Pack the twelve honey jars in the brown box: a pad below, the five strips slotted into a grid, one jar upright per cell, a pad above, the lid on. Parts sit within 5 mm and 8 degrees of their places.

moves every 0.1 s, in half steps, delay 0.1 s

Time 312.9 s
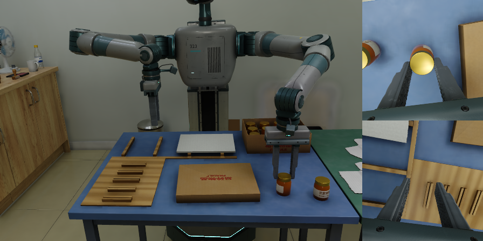C520 R471608537500600500493500400047e398530580 L580640476500600500400500507043e626546543

L500420503
L501388504e504438507
L503362510498496501500
L509360523500494500500
L525384555500484500500
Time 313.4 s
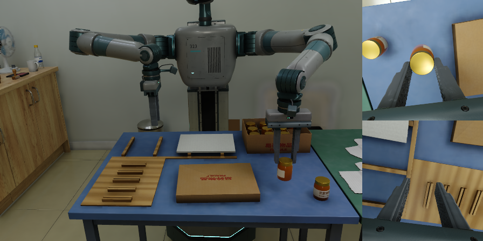C520 R471608537500600500493500400047e398530580 L580620477500600500400500506043e629534545

L544418589500476500500
L559458615500468500500
L566484630500464500500
L567500637503462500500e608484574
L567506640503462500500
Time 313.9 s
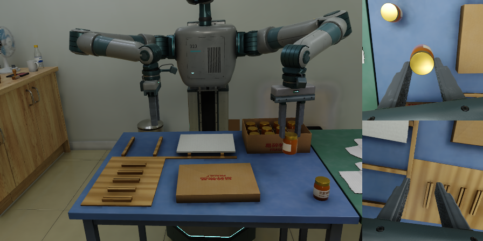C520 R471608537500600500493500400047e398530580 L591610497500600499401500486043e649526558

L567510640503462500500
L567510640503460500500
L567510640503460500500
L567510640501460502500e589516595
L566508639500462500500
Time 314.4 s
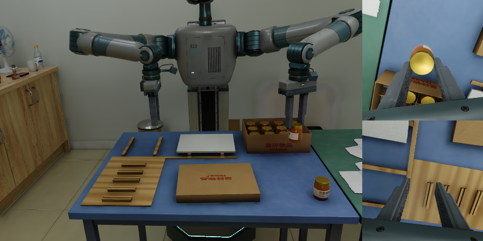C520 R471608537500600500493500400047e398530580 L604612524500600500408500460043e669527576

L567510637502462499500
L564508637502462499500
L562508628503464500500
L550508607503470500500
L538506581502478499500
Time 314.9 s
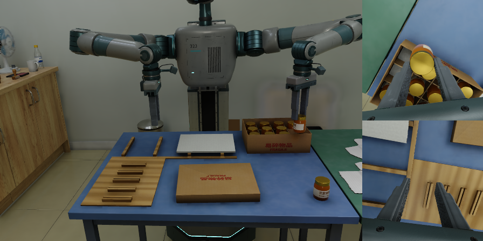C520 R471608537500600500493500400047e398530580 L616614549500600500421499439043e685535598

L522502550502486499500
hold
hold
hold
hold
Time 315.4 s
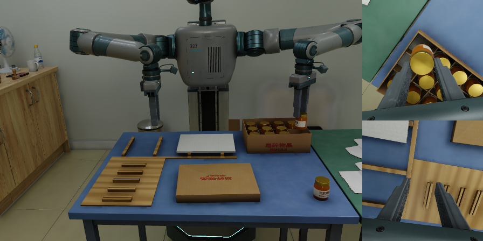C520 R471608537500600500493500400047e398530580 L619615555500600500425500434043e688537604

hold
L500508503
L500522503
L500550503
L503574503
L503590503
L503594503
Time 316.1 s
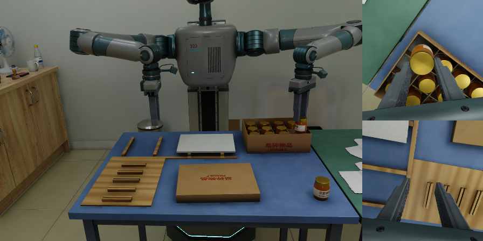C520 R471608537500600500493500400047e398530580 L620623555500600500425500434043e688541603

L500578503
L500556503
L500530503
hold
hold
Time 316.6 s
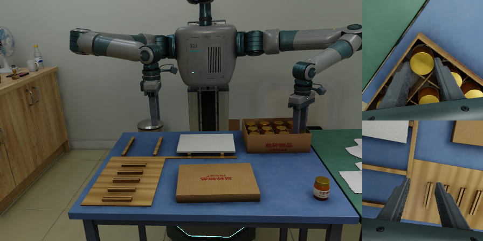C520 R471608537500600500493500400047e398530580 L620637555500600500425500434043e687544601

hold
L498498501500500500510
L498498501500500500505
hold
hold
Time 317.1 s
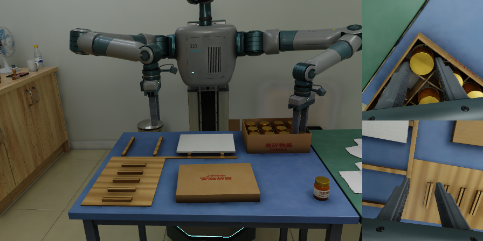C520 R471608537500600500493500400047e398530580 L620637555500600500425500434048e687544601

L497496503
L498482501
L498464501
L497430497
L497406487
L492410454
L487432417500500500503
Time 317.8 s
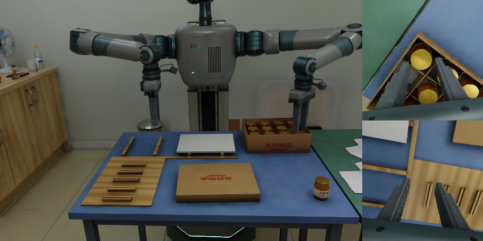C520 R471608537500600500493500400047e398530580 L620626554500600500425500434048e688541602

L482466384
L478490366
L478504361
L478508361e429480398
L478510361
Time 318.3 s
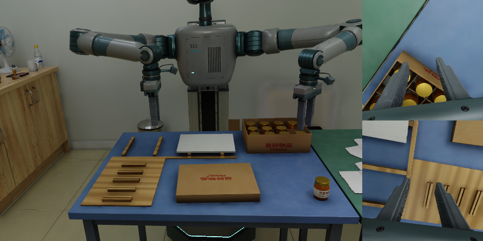C520 R471609537500600500493500400047e398530580 L616621531500600501425500434051e677536584

L478512361497500500504
L480512359
L480512359
L480512359
L480512359e399514410
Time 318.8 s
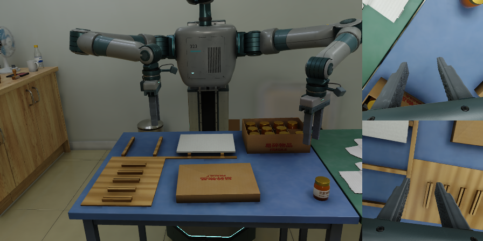C520 R471608537500600500493500400047e398530580 L613624503500600501425500434055e662536566

L480512359
L480514359497500500504
L479520365
L483532378
L488540413
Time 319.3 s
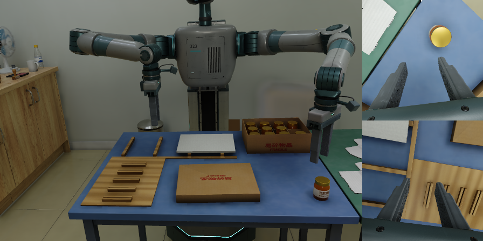C520 R471608537500600500493500400047e398530580 L609627475499600501425500434059e640542550

L493542448
L500530479
L502516493
hold
L501500502499500498500
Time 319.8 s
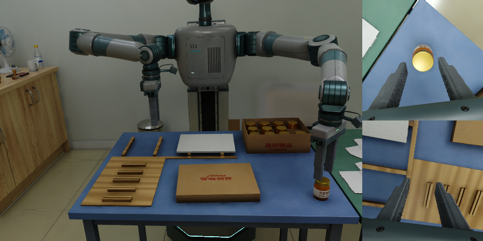C520 R471608537500600500493500400047e398530580 L607633466499600501425500434059e632547546

hold
L500498503
L500504503
L500516503
L500528503
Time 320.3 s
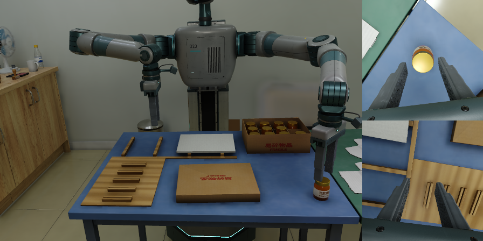C520 R471608537500600500493500400047e398530580 L607634465500600500424500434059e632547545

L498534501
L498530501
hold
hold
hold
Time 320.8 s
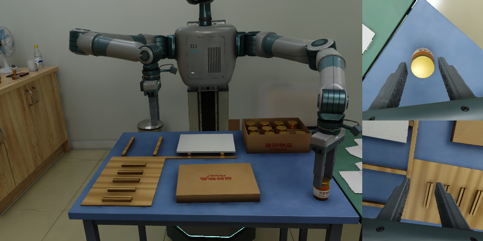C520 R471609537500600500493500400047e398530580 L607640465500600500425500434059e631551545

L498498504500500500472
hold
hold
L500498503
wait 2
L500482503
L500464503
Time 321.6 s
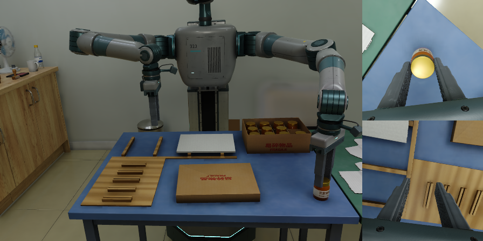C520 R471608537500600500493500400047e398530580 L607640465500600500425500434043e630551545

L500426503
L500394503
L501370510
L501362520500498500500
L506380550500492500500e546428529
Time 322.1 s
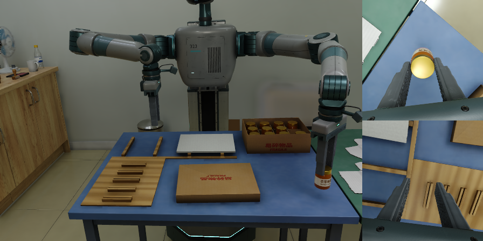C520 R471608537500600500493500400047e398530580 L607624466500600500424500434043e634540547

L510406583500488500500e577434550
L518446616500484500500e601448566
L521476635500482500500e609468575
L521496645501480502500e606484578
L521504648501478502500e599494579
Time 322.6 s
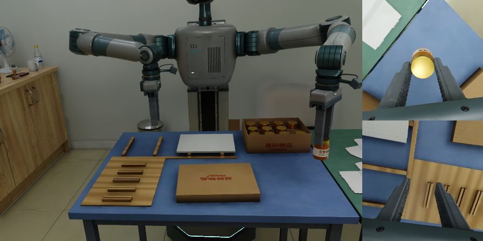C520 R471608537500600500493500400047e398530580 L610609483501600499431500428043e653530560

L518508648503478500500e590496581
L518508648503480500500e583504579
L518508648503480500500e576504580
L521506648501480502500
L520506646501480502500
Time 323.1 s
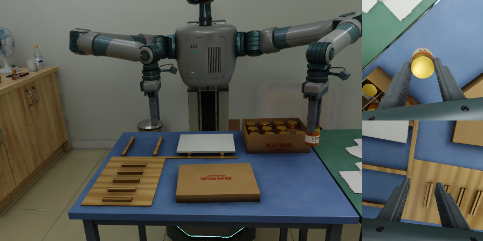C520 R471608537500600500493500400047e398530580 L614611512501600499442500419043e671529577

L521508648503478500500
L518508648503478500500
L518508648503478500500
L518508648501480502500e555530595
L520508646501480502500
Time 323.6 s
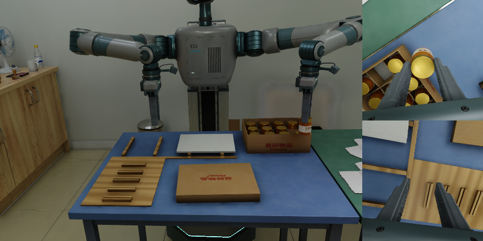C520 R471608537500600500493500400047e398530580 L618613540500600499454499411043e684535596

L520508643503480500500
L516506636503480500500
L514504612502484499500
L510502583502488499500
L506502550
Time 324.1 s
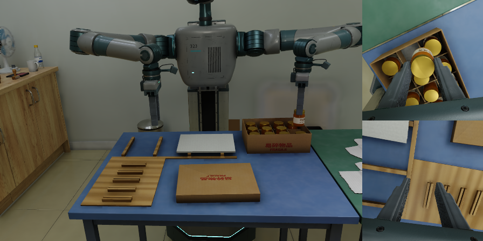C520 R471608537500600500493500400047e398530580 L622614566500600499466499406043e692544615

hold
hold
hold
hold
hold
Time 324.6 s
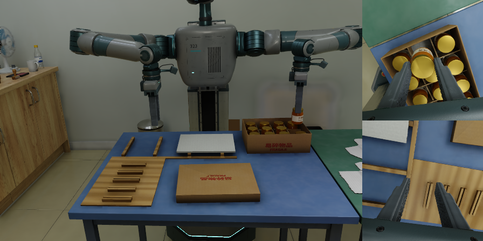C520 R471608537500600500493500400047e398530580 L622615570500600500468500405043e693545617

L498506504
L498522501
L498550501
L500574500
L500590503
L500594503
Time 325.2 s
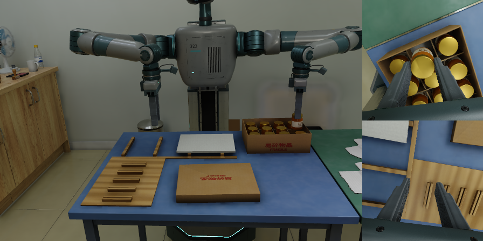C520 R471608537500600500493500400047e398530580 L622625570500600501467501405043e693546615

L500578503
L498556504
L498530504
hold
L498502501
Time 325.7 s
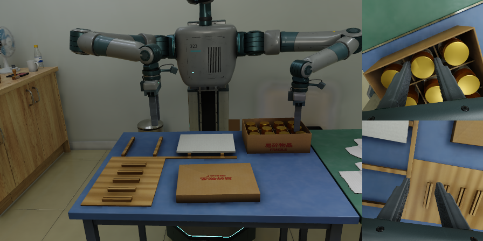C520 R471608537500600500493500400047e398530580 L622637570500600500468500405043e692548613

hold
hold
L498500501500500500510
L498500501500500500504
L500498503
R501500507499506496500 L500484503
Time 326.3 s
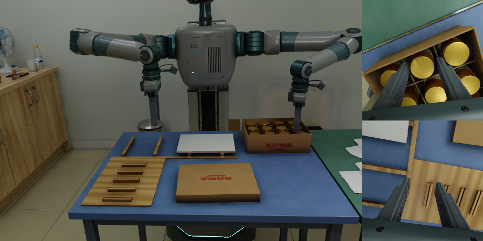C520 R471608537500600500493500400047e398530580 L622637570500600501467501405047e692548613

R502504512499512490500 L500466503
R503508519500520484500 L501434502
R504512526500526479497 L507408499
R505516530501532473500 L536400493
R507518533501536470500 L566408485
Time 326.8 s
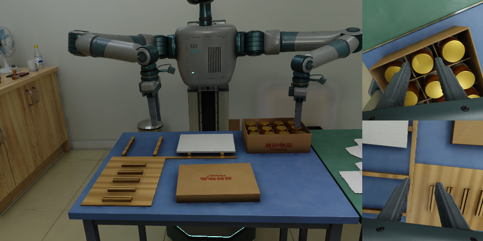C520 R471610540508600499483501402044e392533585 L623627570500600500468500405047e693548618

R509518535502540469500 L598430477500500500500
R509516535505540469500 L619448473
R510518536507540468500 L627464470
R509518535510538468497e454536557 L630470471
R507518536511538467500e457534560 L632472469e502524543
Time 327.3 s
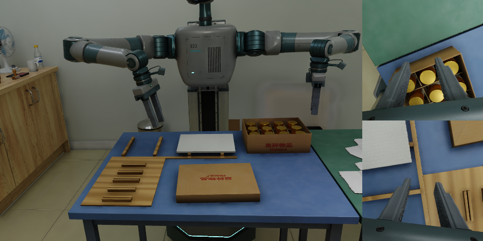C520 R473614546528596497458510410043e382541596 L643615564499600500467500405047e696552633

R507516536513538466500e461532559 L632472469
R507516536514538467500 L629474469e501518520
R507514536515536466497e464538562 L623476471
R507516536517536467500e465536561 L600482478
R507514536518534466500e469532563 L574484482
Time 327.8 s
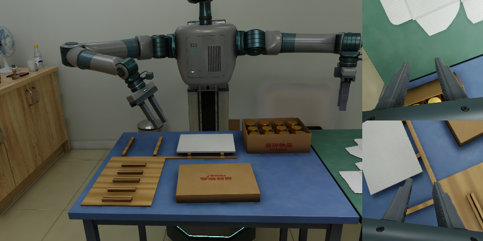C520 R475618553548588496441529425038e374548608 L668610558499600501467500405047e696555638

R507516536520534468500e473532560 L542490491
R507514536521532466500e476530558 L520494496
R506514535521532466500 Le500498497
R506514535524530466497
R506512535524530466500
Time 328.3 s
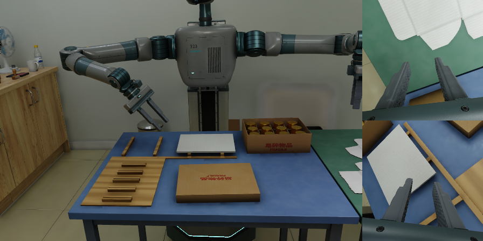C520 R477621560566575494435552445037e369553620 L676609556500600500467500405047e696555638

R504514536527528467500
R504514536527528467500
R504514536528526465497
R504514536528524465500
R506514535530522467500
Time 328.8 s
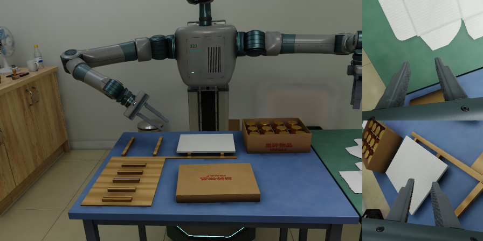C520 R478624567580560493441575469032e367559630 L676609556500600500467500405047e696555638

R506516535531520466500
R509522535531520466500
R513538534532518467500
R520556530529516470497
R527574522523510478500
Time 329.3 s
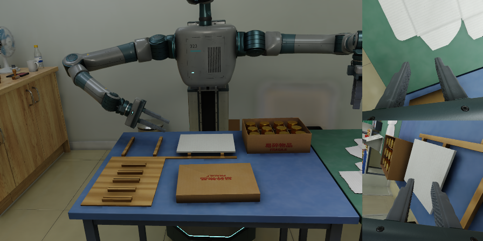C520 R480628573591541492458591494032e366566635 L676609556500600500467500405047e696555638

R532584512514506485500
R529578507
R524564503
R514540501500502500500
hold
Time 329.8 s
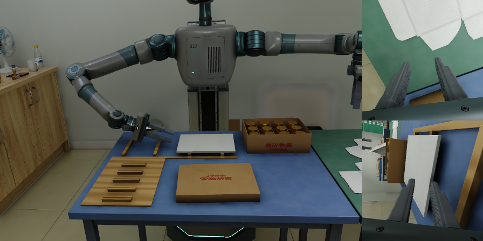C520 R485643575594534492466594503029e370577631 L676609556500600500467500405047e696555638

hold
hold
hold
R511504501
R521508500
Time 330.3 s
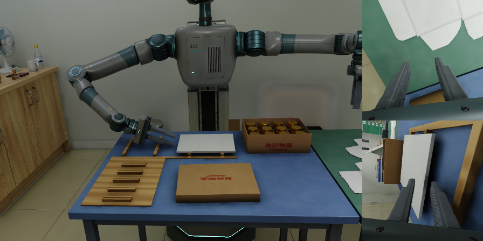C520 R486645575593534491466594503029e370578631 L676609556500600500467500405047e696555638

R534510500
R538510499
R538508499
R533504498
R521500500
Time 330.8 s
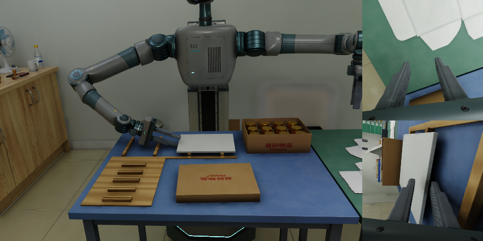C520 R493647574594534491466594503029e372582626 L676609556500600500467500405047e696555638

hold
hold
R501498502500500500477
hold
hold
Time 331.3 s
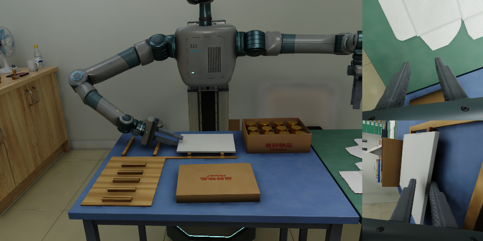C520 R495647574593534491466594503011e373582625 L676609556500600500467500405047e696555638

R498500501
hold
hold
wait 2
R498502501
hold
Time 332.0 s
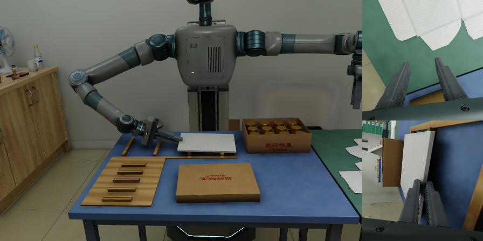C520 R495647574594534491466594503010e373582625 L676609556500600500467500405047e696555638

hold
hold
hold
R498484501
R501464502
R506434500
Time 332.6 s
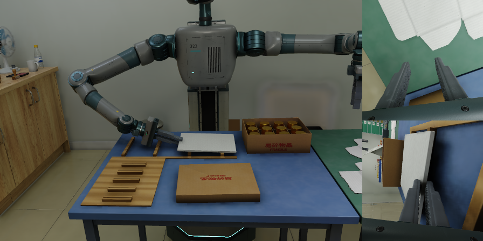C520 R495645574594534491466594503010e372581625 L676609556500600500467500405047e696555638

R511410501
R516384500500500500504
R518366500500500500504e485416486
R517354501
R517350501
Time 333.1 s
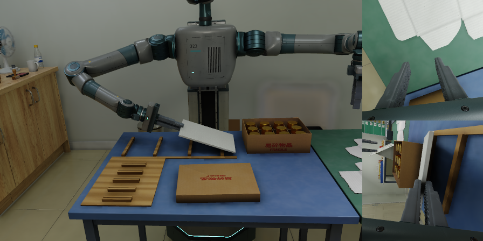C520 R498624574593535491465594504007e370567624 L676609556500600500467500405047e696555638

R542368503499498496500
R575392502498498491500
R612434502500498487500
R635474501498498486500
R646502502500498484500
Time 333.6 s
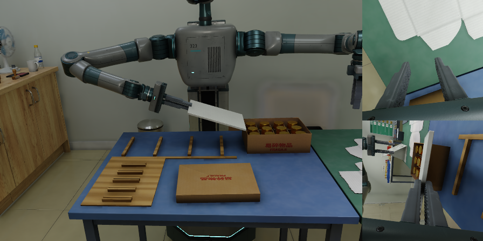C520 R513605573595530492470595503007e374559611 L676609556500600500467500405047e696555638

R650518503499498483500
R649524505499500483500
R650526503497500484500
R650526503498500486500
R649528502498500486500
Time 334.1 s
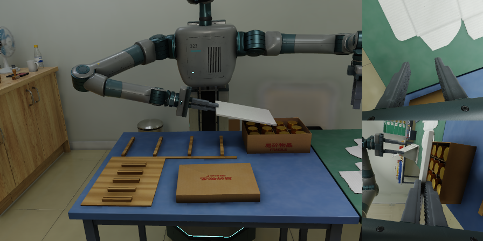C520 R542609573598520493480598502007e395573584 L676609556500600500467500405047e696555638

R644536503498500486500
R633542502498500486500
R602546502
R567544501499500493500
R531534500
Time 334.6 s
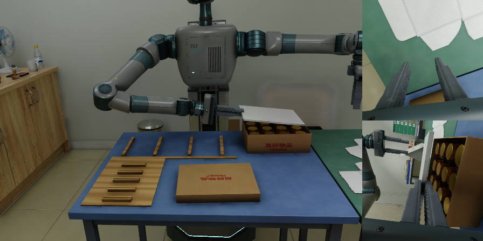C520 R567617574599512493488599501007e417591574 L676609556500600500467500405047e696555638

hold
hold
hold
hold
R503512503
R507524502
